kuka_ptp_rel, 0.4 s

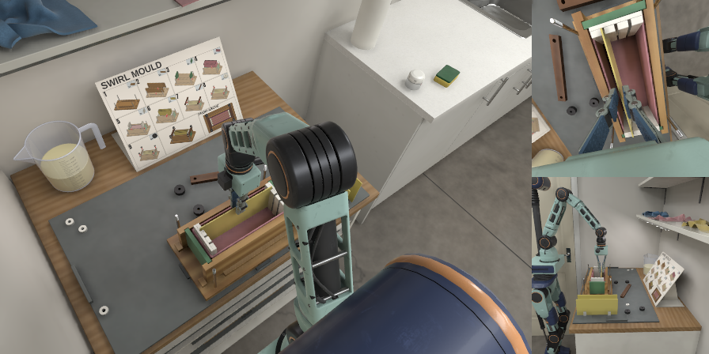R joints 5 20 -9 118 5 42 73, 434 -94 155, 0 0 -100, -100 0 0, 13. Torso joints 447. Base. Camera -1 222 1052, 42 -39 -82, -60 -80 8

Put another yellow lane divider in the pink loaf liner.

PTP_REL {A1 5.18, A2 -3.38, A3 -0.26, A4 -4.86, A5 -1.01, A6 8.07, A7 -14.33}
GRIP(26.0)
